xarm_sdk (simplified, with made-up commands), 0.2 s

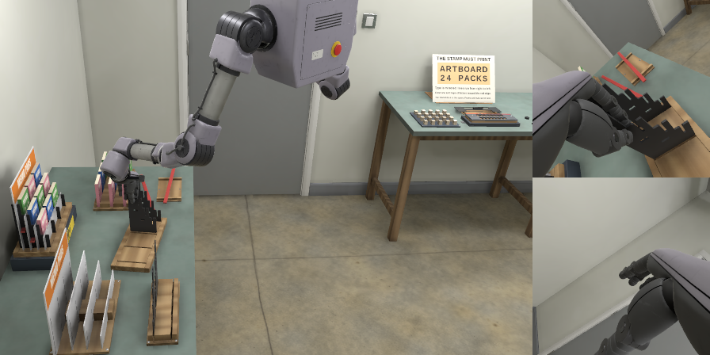R 537 -354 622, 55 -21 -80, 83 24 51, 96, tips 15 -12 123, 26 105 124, 5 106 125, -16 106 122, -40 102 103. L 408 352 169, 3 -4 -100, -64 76 -5, 0, tips 15 -39 124, 21 -53 125, 5 -53 125, -11 -48 122, -28 -49 109. Base. Camera -964 1237 1189, 57 -66 -50, -73 -68 6
right.set_servo_cartesian([537.2, -354.3, 622.3, 147.8, 18.1, 95.1])
right.set_gripper_position(850)
right.move_thumb(15.0, -12.1, 123.1)
right.move_index(25.9, 105.5, 124.4)
right.move_middle(5.0, 106.4, 125.3)
right.move_ring(-16.1, 106.2, 121.7)
right.move_little(-39.7, 102.0, 103.2)
left.set_servo_cartesian([408.4, 351.7, 168.9, -177.3, -0.2, -139.9])
left.set_gripper_position(0)
left.move_thumb(15.3, -39.3, 124.1)
left.move_index(20.9, -52.9, 125.1)
left.move_middle(5.0, -53.1, 125.0)
left.move_ring(-10.8, -47.8, 122.0)
left.move_little(-28.5, -49.1, 109.3)
base.move(0.0, 0.0, 0.0)

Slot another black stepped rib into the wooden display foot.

right.set_servo_cartesian([537.3, -353.9, 622.3, 147.8, 18.0, 95.1])
right.move_thumb(15.0, -12.0, 123.1)
right.move_index(25.9, 105.4, 124.4)
right.move_ring(-16.1, 106.2, 121.8)
left.set_servo_cartesian([408.9, 351.8, 168.6, -177.4, -0.2, -140.0])
left.move_thumb(16.1, -48.5, 120.8)
left.move_index(20.0, -46.5, 122.5)
left.move_middle(5.0, -49.8, 123.1)
left.move_ring(-11.3, -48.4, 122.0)
left.move_little(-29.1, -49.6, 109.2)
base.move(0.0, 0.2, 0.0)
